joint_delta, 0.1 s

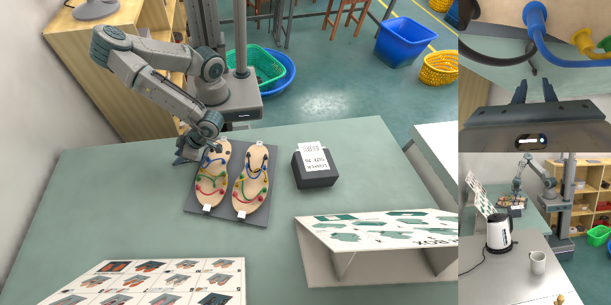R joints -122 -54 -104 132 -85 96 -19, 416 -141 846, -3 -66 -75, 100 -6 1, 31. Torso joints 428. Camera 884 64 1516, -57 -2 -82, 8 99 -8

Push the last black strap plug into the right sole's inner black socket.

R495496490499492501503495
